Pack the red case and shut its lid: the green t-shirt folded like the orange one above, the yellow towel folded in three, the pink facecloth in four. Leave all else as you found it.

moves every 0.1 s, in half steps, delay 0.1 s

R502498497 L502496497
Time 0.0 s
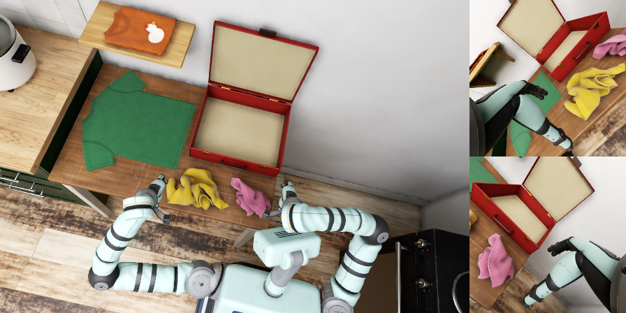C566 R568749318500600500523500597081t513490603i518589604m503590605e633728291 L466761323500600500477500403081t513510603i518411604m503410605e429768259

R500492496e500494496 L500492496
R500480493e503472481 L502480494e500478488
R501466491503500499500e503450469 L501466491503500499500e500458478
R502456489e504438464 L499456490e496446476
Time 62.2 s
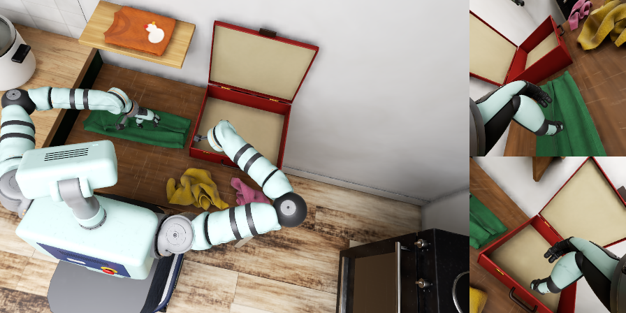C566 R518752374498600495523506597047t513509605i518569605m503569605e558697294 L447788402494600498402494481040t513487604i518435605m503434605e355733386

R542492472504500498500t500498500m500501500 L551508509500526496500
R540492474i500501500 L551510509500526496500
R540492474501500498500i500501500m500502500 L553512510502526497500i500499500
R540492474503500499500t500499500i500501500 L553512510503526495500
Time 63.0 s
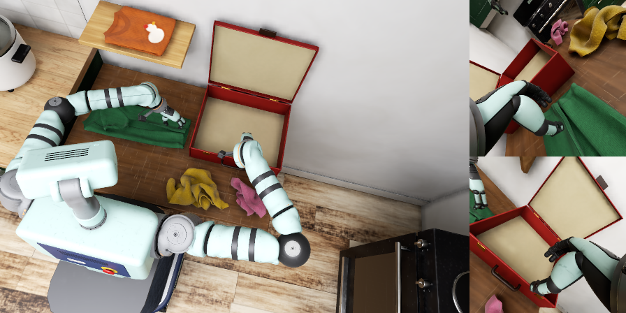C566 R537751363500600499523501597052t512507605i518572605m503572605e560705271 L472794407499600500402499521041t512487604i518434605m503434605e383744386

R505496496 L507500500501504498500
hold
hold
R497496498
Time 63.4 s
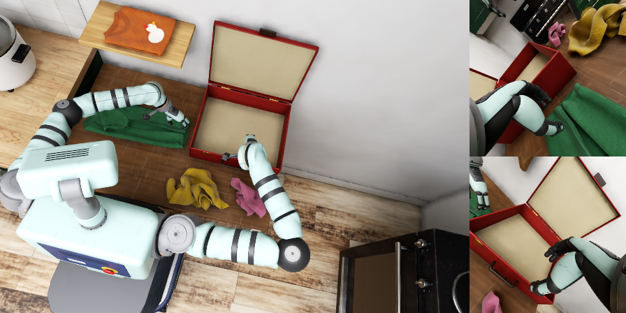C566 R538751363500600499523501597052t512507605i518572605m503572605e560705270 L473795408500600500403500523041t512487604i518434605m503434605e384745386

hold
hold
R497496498 L497498498
hold
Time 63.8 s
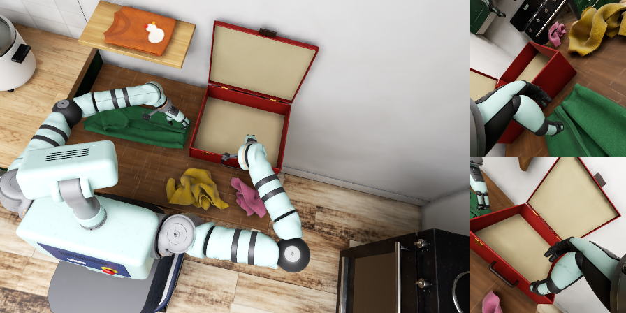C566 R538751362500600499523501597053t512507605i518572605m503572605e559705270 L473795407500600501403500523041t512487604i518434605m503434605e384745386

hold
hold
hold
L500512496
L503526492
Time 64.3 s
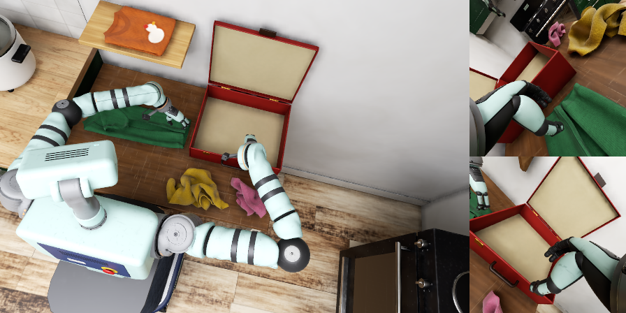C566 R538751362500600499523501597053t512507605i518572605m503572605e559705270 L473795407500600501403500523041t512487604i518434605m503434605e385746386

L504532490
L505532489498500499500
L505532489
R497496498 L504528490e514512492
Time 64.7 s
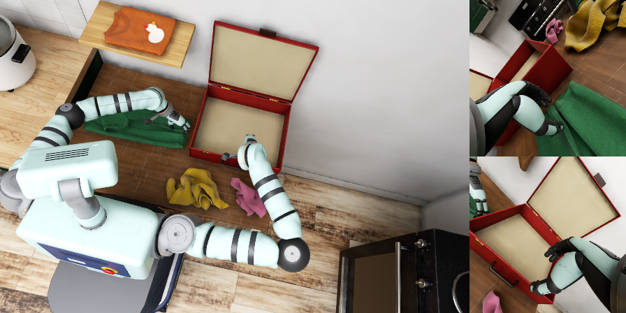C566 R538751362500600499523501597053t512507605i518572605m503572605e559705270 L475803406500600500403500523041t512487604i518434605m503434605e386750384

L502516494e510504495
L499502497e506502499
hold
hold
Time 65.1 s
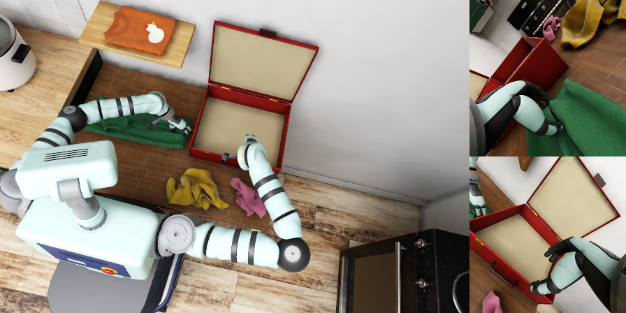C566 R538751362500600499523501597053t512507605i518572605m503572605e559704270 L475806405500600500403500523041t512487604i518434605m503434605e387751384

hold
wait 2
L497498498
L497502498
hold
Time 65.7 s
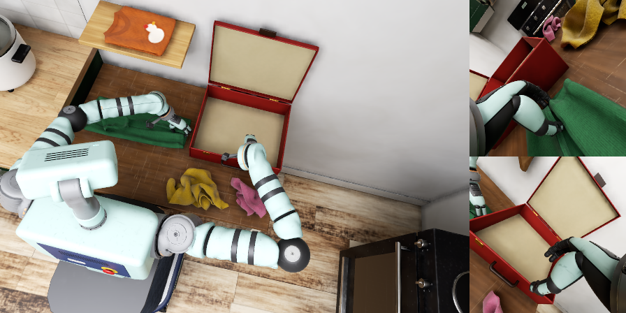C566 R538751362500600499523501597053t512507605i518572605m503572605e559705270 L475806405500600500403500523041t512487604i518434605m503434605e387751384

L498502499
L498502499
L498502499
L498502496
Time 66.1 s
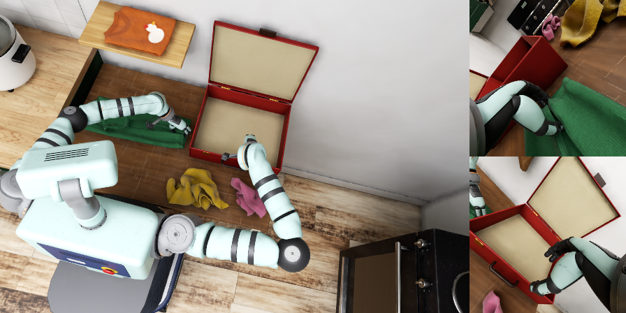C566 R538751362500600499523501597053t512507605i518572605m503572605e559705270 L475808405500600500403500523041t512487604i518434605m503434605e387751384

L498504496
L497504498
hold
hold
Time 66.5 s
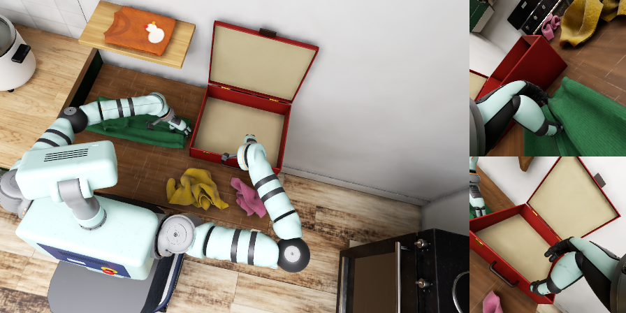C566 R538751362500600499523501597053t512507605i518572605m503572605e559704270 L475808405501600500403501523041t512487604i518434605m503434605e387752383

Lm500499500
Lt501500500
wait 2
Lm501499501
Lt501495500i500503500m500501500
L496504500t501486498i500509499m500504500
L494504498t502476494i500516497m500508498
L494502498t503470491i499520495m500511498
L493502500t502475491i499517495m500511498
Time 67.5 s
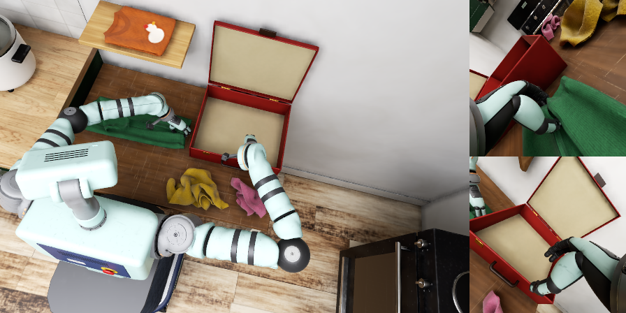C566 R538751362500600499523501597053t512507605i518572605m503572605e559704270 L475808405501600500403501523026t513477603i518441604m503437604e387752383

Lt501488496i500510497
L494502498t500494499i500507499m500504500
L494502498t500498501i500505500m500502501
L494502498t500499501
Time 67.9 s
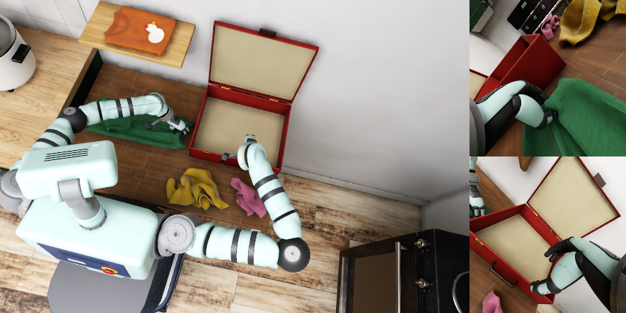C566 R538751362500600499523501597053t512507605i518572605m503572605e560705270 L474809405500600500403500523003t514464600i517449603m503447603e387752383

L493504500t499501501i500503500
L493506500t499501501m500502501
L493506500t499503501i500501500m500501500
L491504499t500497499i500505499m500503500
